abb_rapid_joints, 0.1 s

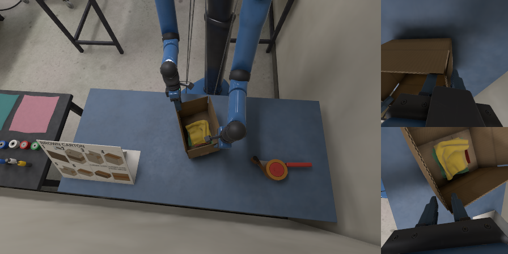R joints -32 5 112 4 -97 93, 448 33 175, 25 24 -94, 83 46 33, 33. L joints 18 20 92 16 -112 106, 539 301 172, 5 -25 -97, 89 46 -7, 34. Torso joints 767. Base. Camera 792 347 1067, -28 -21 -94, -47 88 -6
T_ROB_R: MoveAbsJ [-31.8,5.1,112.0,4.4,-97.4,93.3], vmax, fine, tool0;
T_ROB_R: g_MoveTo 32.9;
T_ROB_L: MoveAbsJ [17.6,20.3,91.5,16.2,-112.5,106.2], vmax, fine, tool0;
T_ROB_L: g_MoveTo 34.0;
Set_torso [767.1];
Set_base [0.0,0.0,0.0];

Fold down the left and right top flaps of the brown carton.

T_ROB_R: MoveAbsJ [-32.0,6.0,111.1,4.2,-97.6,93.6], vmax, fine, tool0;
T_ROB_L: MoveAbsJ [17.1,19.7,92.6,15.7,-112.7,106.6], vmax, fine, tool0;
